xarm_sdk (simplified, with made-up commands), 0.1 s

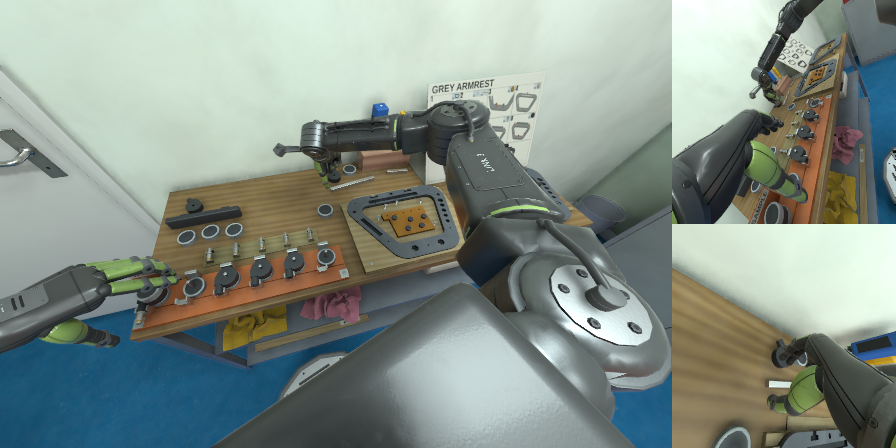R 602 -302 63, -10 -13 -99, 84 -54 -2, 57, tips 15 11 124, 24 82 125, 6 83 125, -10 40 66, -22 39 60. L 335 170 196, 10 -29 -95, -33 89 -31, 96, tips 15 12 123, 21 -106 124, 4 -106 125, -13 -107 122, -28 -104 102. Base. Head -30 52. Camera 87 -37 554, 53 -31 -79, -50 -87 0
right.set_servo_cartesian([601.7, -302.0, 62.7, -179.0, 9.2, 57.4])
right.set_gripper_position(501)
right.move_thumb(14.6, 10.9, 124.5)
right.move_index(23.5, 82.4, 125.3)
right.move_middle(6.4, 82.6, 125.4)
right.move_ring(-9.8, 40.2, 65.9)
right.move_little(-21.6, 39.0, 59.9)
left.set_servo_cartesian([335.0, 170.4, 196.3, -162.2, -0.5, -159.9])
left.set_gripper_position(850)
left.move_thumb(15.0, 12.0, 123.1)
left.move_index(21.1, -105.6, 124.2)
left.move_middle(4.0, -106.2, 125.3)
left.move_ring(-12.6, -106.9, 121.5)
left.move_little(-28.2, -104.4, 102.2)
base.move(0.0, 0.0, 0.0)
head.move(-30.0, 52.1)

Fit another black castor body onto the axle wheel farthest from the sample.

right.set_servo_cartesian([633.9, -331.2, 54.1, -179.8, 10.6, 43.9])
right.set_gripper_position(504)
right.move_thumb(14.8, 10.2, 124.5)
right.move_index(23.5, 82.6, 125.3)
right.move_middle(6.3, 82.8, 125.4)
right.move_ring(-9.9, 40.0, 65.7)
right.move_little(-21.4, 39.1, 60.0)
left.set_servo_cartesian([335.2, 170.4, 196.3, -162.1, -0.6, -159.9])
base.move(0.0, 0.1, 0.0)
